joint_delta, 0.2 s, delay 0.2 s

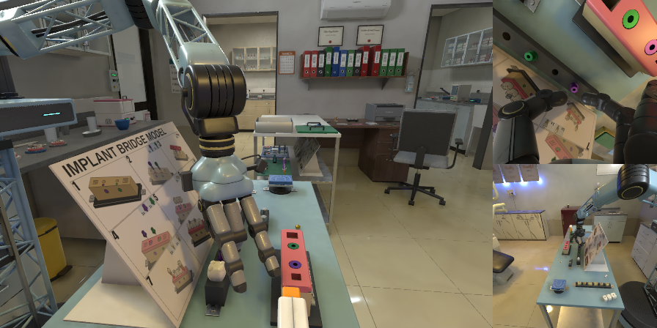R joints -32 70 -59 95 70 58 -6, 767 -71 937, 1 0 -100, 69 -72 1, 20, tips 0 -24 157, 30 124 158, 0 19 160, -30 124 157. Torso joints 650. Camera 916 -481 1224, -23 93 -29, 97 23 -1

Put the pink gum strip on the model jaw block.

R503507506494502497504501t500501500i500501499m500501500r500500500
